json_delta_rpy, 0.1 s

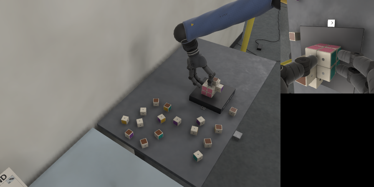R 779 -287 110, -44 -10 -89, 88 18 -45, 37, tips 0 -30 176, 15 29 177, -15 29 178. Base. Camera 199 557 1013, 59 -41 -70, -64 -77 -8

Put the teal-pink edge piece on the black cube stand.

{"arm": {"position": {"x": 9.2, "y": 3.8, "z": 1.4}, "rotation": {"roll": 0.6, "pitch": -1.0, "yaw": 0.1}, "grip": 0.25}, "base": {"forward": 0.1, "left": 0.1, "turn_left": 0.1}}
